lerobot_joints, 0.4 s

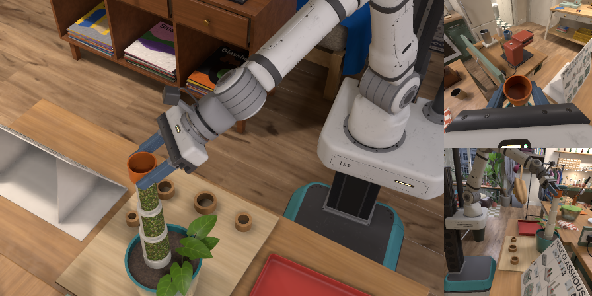R joints 26 16 97 128 -22 62, 634 -354 423, 55 -60 -58, -74 -68 1, 51. Torso joints 481. Camera 1109 5 1135, -61 -26 -75, -40 91 1
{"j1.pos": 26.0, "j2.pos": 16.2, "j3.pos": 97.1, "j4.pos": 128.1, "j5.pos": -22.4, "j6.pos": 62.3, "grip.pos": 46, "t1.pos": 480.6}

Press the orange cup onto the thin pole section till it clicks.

{"j1.pos": 25.9, "j2.pos": 17.9, "j3.pos": 97.1, "j4.pos": 128.0, "j5.pos": -22.9, "j6.pos": 62.9, "grip.pos": 37, "t1.pos": 480.2}
